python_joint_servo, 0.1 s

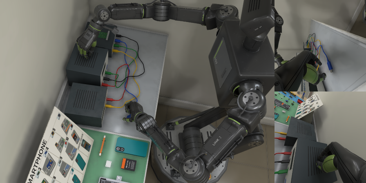R joints 67 30 -52 55 80 -64 -35, 657 -209 165, 5 4 -100, 68 73 6, 0, tips 15 37 124, 16 56 126, 6 43 74, -10 41 66, -21 39 59. L joints 64 43 -97 101 75 -19 -66, 471 55 41, 60 -19 -77, 30 95 0, 17, tips 15 -24 124, 15 -69 125, 7 -44 74, -10 -40 66, -21 -39 60. Torso joints 461. Base. Camera 562 750 1345, -10 -53 -84, -100 5 8
right.servo_j([1.168, 0.526, -0.899, 0.959, 1.401, -1.116, -0.606])
right.gripper.move(0.000)
right.move_thumb(0.015, 0.037, 0.124)
right.move_index(0.016, 0.056, 0.126)
right.move_middle(0.006, 0.043, 0.074)
right.move_ring(-0.010, 0.041, 0.066)
right.move_little(-0.021, 0.039, 0.059)
left.servo_j([1.110, 0.758, -1.687, 1.764, 1.314, -0.330, -1.148])
left.gripper.move(0.017)
left.move_thumb(0.015, -0.024, 0.124)
left.move_index(0.015, -0.069, 0.125)
left.move_middle(0.007, -0.044, 0.074)
left.move_ring(-0.010, -0.040, 0.066)
left.move_little(-0.021, -0.039, 0.060)
torso.move(0.461)
base.move(0.000, 0.000, 0.000)

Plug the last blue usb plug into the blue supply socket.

right.servo_j([1.144, 0.516, -0.902, 0.939, 1.403, -1.094, -0.627])
right.move_thumb(0.016, 0.038, 0.124)
right.move_middle(0.006, 0.044, 0.074)
left.servo_j([0.961, 0.760, -1.528, 1.829, 0.882, -0.425, -0.758])
left.gripper.move(0.016)
left.move_thumb(0.016, -0.024, 0.124)
left.move_middle(0.007, -0.043, 0.074)
left.move_ring(-0.010, -0.040, 0.067)
